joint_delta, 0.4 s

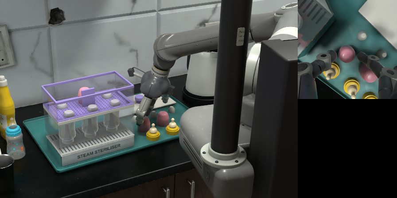R joints 43 88 71 102 101 -63 -66, 653 120 63, 21 22 -95, 80 -60 3, 45, tips 0 -36 176, 30 124 157, 0 32 178, -30 124 157. Torso joints 884. Base. Camera -810 524 874, 86 -25 -44, -27 -96 1

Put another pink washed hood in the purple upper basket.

R499510495496486505501483t500509500i500500500m500491500r500500500 B500500500
